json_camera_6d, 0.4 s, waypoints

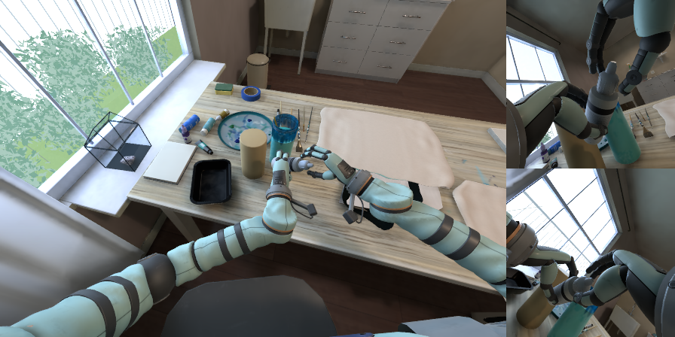R 149 -13 529, -59 -5 80, -38 -86 -33, 40, tips 13 12 105, 18 65 106, 4 62 105. L 101 -16 587, 30 -27 91, 21 95 21, 35, tips 13 -11 104, 17 -59 105, 3 -59 105. Camera 632, 1 -60 -80
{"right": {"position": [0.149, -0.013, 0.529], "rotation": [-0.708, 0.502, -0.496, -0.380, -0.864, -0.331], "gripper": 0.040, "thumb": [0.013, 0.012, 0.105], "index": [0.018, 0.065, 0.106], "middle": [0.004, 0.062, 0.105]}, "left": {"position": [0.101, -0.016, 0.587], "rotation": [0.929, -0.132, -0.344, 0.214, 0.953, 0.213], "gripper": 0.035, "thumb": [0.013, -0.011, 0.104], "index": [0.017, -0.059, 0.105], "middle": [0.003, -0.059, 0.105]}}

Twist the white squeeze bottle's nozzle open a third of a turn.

{"right": {"position": [0.145, -0.012, 0.535], "rotation": [-0.709, 0.502, -0.495, -0.381, -0.863, -0.330], "gripper": 0.025, "thumb": [0.013, 0.019, 0.105], "index": [0.018, 0.056, 0.106], "middle": [0.004, 0.054, 0.105]}, "left": {"position": [0.101, -0.016, 0.586], "rotation": [0.929, -0.132, -0.345, 0.214, 0.953, 0.213], "gripper": 0.021, "thumb": [0.014, -0.028, 0.102], "index": [0.017, -0.047, 0.103], "middle": [0.004, -0.053, 0.103]}}
